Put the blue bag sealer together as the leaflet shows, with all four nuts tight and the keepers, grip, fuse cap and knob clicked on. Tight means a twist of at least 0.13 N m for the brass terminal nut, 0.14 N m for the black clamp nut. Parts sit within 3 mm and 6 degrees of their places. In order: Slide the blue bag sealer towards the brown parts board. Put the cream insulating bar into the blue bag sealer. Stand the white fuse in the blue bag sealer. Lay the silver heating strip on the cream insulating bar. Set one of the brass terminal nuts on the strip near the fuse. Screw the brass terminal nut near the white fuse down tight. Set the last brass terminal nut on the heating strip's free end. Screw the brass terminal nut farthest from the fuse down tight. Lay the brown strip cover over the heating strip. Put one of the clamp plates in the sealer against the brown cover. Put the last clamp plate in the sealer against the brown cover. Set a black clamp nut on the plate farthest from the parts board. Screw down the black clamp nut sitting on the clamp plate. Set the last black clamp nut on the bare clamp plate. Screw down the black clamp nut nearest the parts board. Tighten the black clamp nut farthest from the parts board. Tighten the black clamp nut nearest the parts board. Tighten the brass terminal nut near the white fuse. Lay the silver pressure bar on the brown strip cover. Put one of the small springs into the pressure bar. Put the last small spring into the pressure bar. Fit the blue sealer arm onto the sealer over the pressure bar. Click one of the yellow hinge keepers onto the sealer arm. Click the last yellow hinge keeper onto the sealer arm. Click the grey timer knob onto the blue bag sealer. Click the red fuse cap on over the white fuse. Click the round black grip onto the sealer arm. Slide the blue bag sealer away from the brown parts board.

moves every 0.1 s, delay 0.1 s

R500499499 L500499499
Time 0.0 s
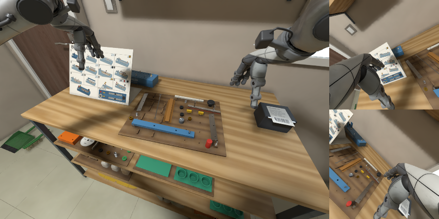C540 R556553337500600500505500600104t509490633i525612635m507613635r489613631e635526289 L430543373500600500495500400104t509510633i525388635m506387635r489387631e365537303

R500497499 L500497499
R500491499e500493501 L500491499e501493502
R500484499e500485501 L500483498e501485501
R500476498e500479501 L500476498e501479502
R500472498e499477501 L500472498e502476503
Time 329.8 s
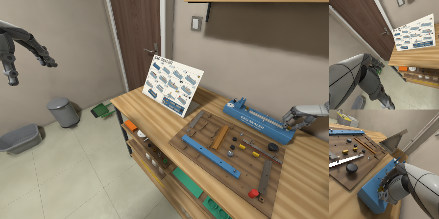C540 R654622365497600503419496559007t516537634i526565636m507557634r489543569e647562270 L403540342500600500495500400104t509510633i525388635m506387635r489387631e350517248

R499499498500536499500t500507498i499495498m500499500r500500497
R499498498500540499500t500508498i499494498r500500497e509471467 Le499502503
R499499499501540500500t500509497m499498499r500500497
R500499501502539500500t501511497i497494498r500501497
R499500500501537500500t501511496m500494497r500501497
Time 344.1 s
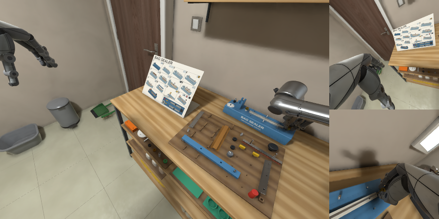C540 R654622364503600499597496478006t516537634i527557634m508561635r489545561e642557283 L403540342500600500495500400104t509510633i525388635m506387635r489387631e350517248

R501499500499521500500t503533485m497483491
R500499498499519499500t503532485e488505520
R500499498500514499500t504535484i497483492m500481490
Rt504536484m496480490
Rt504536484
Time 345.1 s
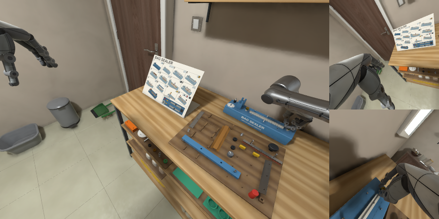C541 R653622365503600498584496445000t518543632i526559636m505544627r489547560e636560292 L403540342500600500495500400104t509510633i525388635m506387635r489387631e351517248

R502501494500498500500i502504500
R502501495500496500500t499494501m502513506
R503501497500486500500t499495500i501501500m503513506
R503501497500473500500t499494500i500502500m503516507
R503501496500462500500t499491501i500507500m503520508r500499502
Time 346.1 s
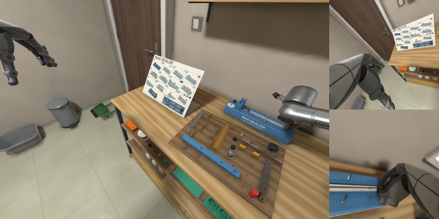C540 R653621365504600500596496528017t515531634i528574636m506554628r489544568e648551272 L404540342500600500495500400104t509510633i525388635m506387635r489387631e351517249

R501503501500448501500i497493499m500522506r500500502
R500499499501449500500i498495499m501489500
R499497497501452501500i499498500m501480498
R499497496502458501500i501501500m500483497
R499497498502472501500
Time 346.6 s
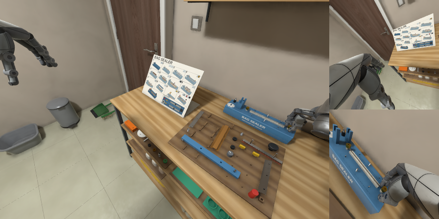C540 R654622364503600502539498592026t515532634i525570636m507577637r489543571e651543256 L403539342500600500495500400104t509510633i525388635m506387635r489387631e350517249

hold
Ri501493498
Ri500492498
Ri500491498
R499498500501497500500i500490498
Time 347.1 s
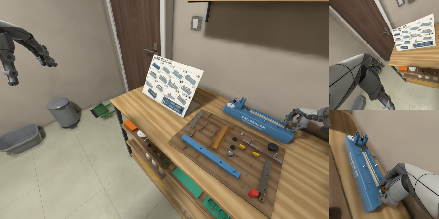C540 R655622364501600503517496599024t515532634i526574636m507570635r489543571e651541254 L403539342500600500495500400104t509510633i525388635m506387635r489387631e350517248

R503498503501495500500i500489497
R503498503500495500500i500489497e499499506
R501498501500497500500i500496499e499498506
Ri500504501
Ri500505502
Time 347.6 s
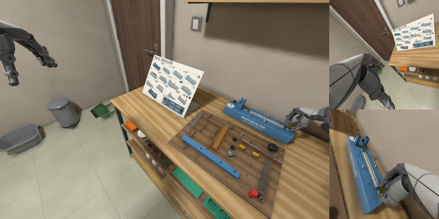C540 R656622366501600504512496599018t515532634i526563634m507569635r489543571e651541256 L403540342500600500495500400104t509510633i525388635m506387635r489387631e350517248

Rt500501500i500502501m500499500
Rt501505500i500497500m500496500
Ri500495500m500495500
Rt500501500i500496500m500495500
Ri500496500m500495500
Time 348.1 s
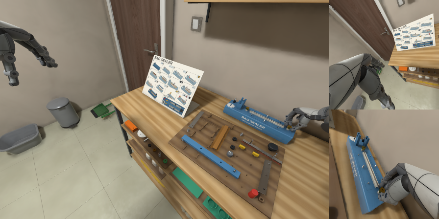C540 R656622366501600504511496599014t516534635i526564635m507565635r489543571e651541256 L403540342500600500495500400104t509510633i525388635m506387635r489387631e350517249

Ri500495500m500495500
Ri499500500m500495500
Rm500495500
Rt500502500i500499500m500497500
Rt501512497i499492498m500496498r500500499
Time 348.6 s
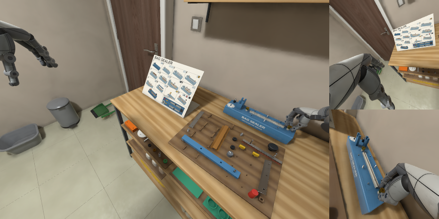C540 R656622366501600504511496599011t516533635i525563636m507559636r489543571e651541256 L403540342500600500495500400104t509510633i525388635m506387635r489387631e350517249

Rt502522493i498487496m499492495r500500497
Rt503527490i497485494m499489493
R499499499500501500500t502523492i497488495m500491495r500500497
R499499499500507500500t502522492r500500497
R499499499500516500500t502523491r500500497
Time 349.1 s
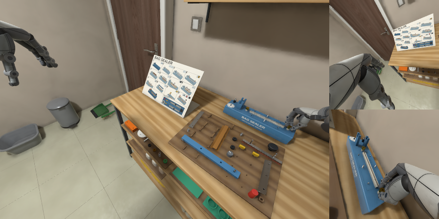C540 R656622366501600504512496599007t516536634i526560635m506558635r489543568e651541256 L403540342500600500495500400104t509510633i525388635m506387635r489387631e350517249

R499499499500525500500t502527490i497487495m499489494r500500497
R499499499500530500500t503529488i497484493m498487492r500501497
R498499500500533500500t503530487r500501497
R497499501500533500500t503529487i496482492m499494496r500501497
R497498502500533499500t503529488i495481492m500501502r500501498
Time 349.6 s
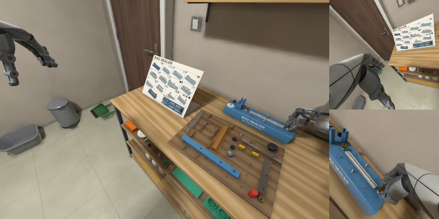C540 R656622366502600503552497585002t516537634i527561636m506550630r489544563e651544258 L403540342500600500495500400104t509510633i525388635m506387635r489387631e350517249

R497499503500533499500t502529487i494480491m501505504r500501499e495512524
R498499503500534500500t503530487m501505504r500502499
R499500503500533500500t502529487
R499500504500533500500t503529488i498482493m500498499
R498500504500533499500t503529488
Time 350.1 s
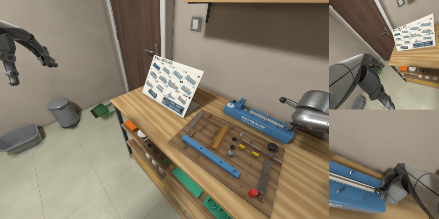C540 R656622366503600501591496542002t516537634i524563636m506549630r489547560e649550269 L403540342500600500495500400104t509510633i525388635m506387635r489387631e350518250

R498500505500534500500t503529488e486512533
R499500505500534500500t503529487
R500500504500533500500t503529488
R500500503500533500500t503531487i495480493m500499501
R501501503500531500500t503530488
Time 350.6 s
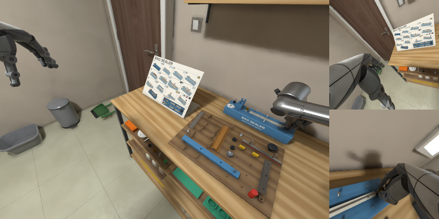C540 R656622366503600499599497484000t517538633i528562636m506546628r489547560e643557283 L403541342500600500495500400104t509510633i525388635m506387635r489387631e351517249

R501501503499528499500t503529487m500497500
R503501500499518499500t503529487m500498500
R503501498500508500500t503529487i492482492m500497500
R503501495t503526489
Rt503526488i498494497
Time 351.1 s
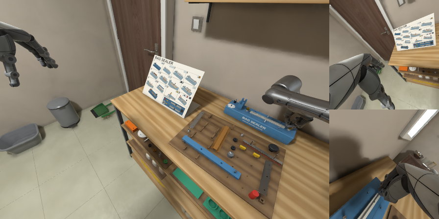C541 R656622367503600498586497449000t518544632i524548632m506545628r489547560e637561292 L403541342500600500495500400104t509510633i525388635m506387635r489387631e351517247

Rt503527488i499492497
Rt503528487
R503498495t503528487m499497499
R503495496t503528487
R503493496t503528487i497493497
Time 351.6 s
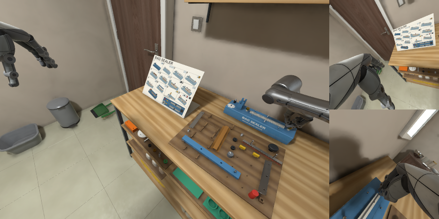C541 R655622367503600498586497449000t518544633i524547632m506544629r489547560e637561292 L403541341500600500495500400104t509510633i525388635m506387635r489387631e351517247

R502492496t503528487m499496498
R501495497t502524490i497494497m499499499
Rt503525489i497492496m499498499
Rt502524488i496489494m500497498
Rt502523488i496486493
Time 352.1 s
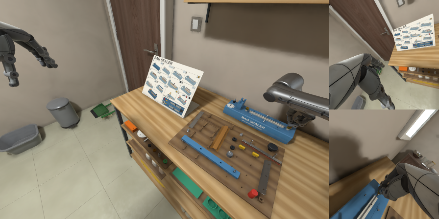C540 R655619366503600498586496448000t518549632i526554635m505545630r489547560e637560292 L403540342500600500495500400104t509510633i525388635m506387635r489387631e351517248

Rt502523488
Rt502522488
Rt502520489i492487494
R500499500t500512494i493491496m501502502r499501498
Rt501503498i496494498m501506504
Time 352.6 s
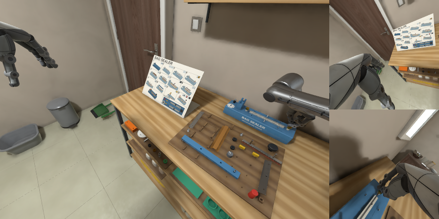C540 R655620366503600498586496448000t519553631i527557636m505543628r489547560e636560292 L403540342500600500495500400104t509510633i525388635m506387635r489387631e351517248

Rt499494501i499495499m501509505r500501498
Rt499492501i499497499m501508504r500500501
Ri499498499r500499503
R500499498500497500500t499494501i500501500m501508504r500498504
R500499498500492500500t498488502i501507501m501514504r500498505e504495494
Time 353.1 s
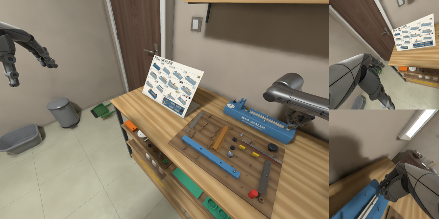C540 R655620367503600498586496448000t519549631i527556636m506547631r489547560e636560293 L403540342500600500495500400104t509510633i525388635m506387635r489387631e351517248

R500499497500487500500t497482503i501512501m501521505r500499506 Le500505505
R500499498500483500500t497482502i501513500m500516502r500499506
R501499498500481500500i499509499m500514501r500499506
R501501497500480500500t499497500m500506500
R500500497501480500500i499501500
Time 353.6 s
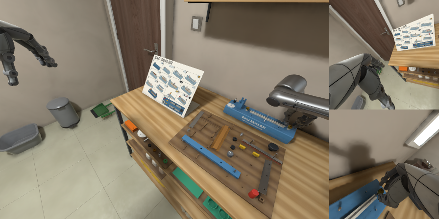C540 R656619366504600498595496470023t515530633i528570636m507568635r489544569e640556287 L403540342500600500495500400104t509510633i525388635m506387635r489387631e351517248

R500499498501481500500
R500499498500481500500t500501501i499499500m500499500
R500499498500481500500
R500499498501481500500
R501499497501481500500t500501500i500499499
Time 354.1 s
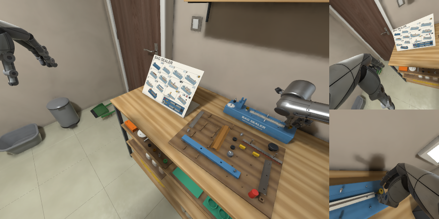C540 R656619366505600499600495505024t515530634i526571636m507570635r489544571e645553278 L403540342500600500495500400104t509510633i525388635m506387635r489387631e351517248

R500499498501481500500
R500499498500481501500
R500499498500481501500
R501498498501481500500
R501499498501481500500
